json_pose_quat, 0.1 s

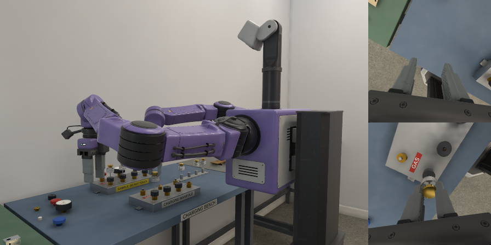R 434 187 147, 0 0 -100, -78 -62 0, 23. L 421 456 182, 0 -1 -100, 38 -92 1, 45. Base. Camera -340 908 405, 65 -75 -6, -76 -65 0
{"right": {"position": [0.434, 0.187, 0.147], "rotation": [0.000, -0.901, 0.434, 0.002], "gripper": 0.023}, "left": {"position": [0.421, 0.456, 0.182], "rotation": [0.004, 0.981, 0.195, 0.000], "gripper": 0.045}, "base": [0.000, 0.000, 0.000]}

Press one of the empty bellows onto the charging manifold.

{"right": {"position": [0.434, 0.188, 0.140], "rotation": [0.001, -0.901, 0.434, 0.002], "gripper": 0.001}}
